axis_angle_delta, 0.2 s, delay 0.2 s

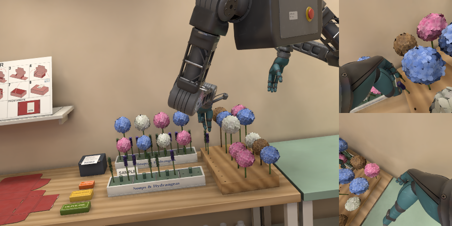R 250 -395 340, -25 49 -83, 77 -43 -48, 96, tips 15 -12 123, 21 106 124, 4 106 125, -13 107 122. L 433 -90 180, -1 0 -100, -84 55 0, 28, tips 15 -25 125, 24 -68 125, 7 -68 125, -10 -41 66. Base. Camera -635 1067 617, 74 -64 -21, -67 -74 -11

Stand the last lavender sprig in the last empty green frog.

right position: 0.0 0.0 0.0
left position: -0.2 0.2 -4.0; rotation: -0.88 -0.43 0.22 0.1; thumb: 0.0 0.0 0.0; middle: 0.0 0.0 0.0; ring: 0.0 0.0 -0.1
base: 0.0 0.0 0.0
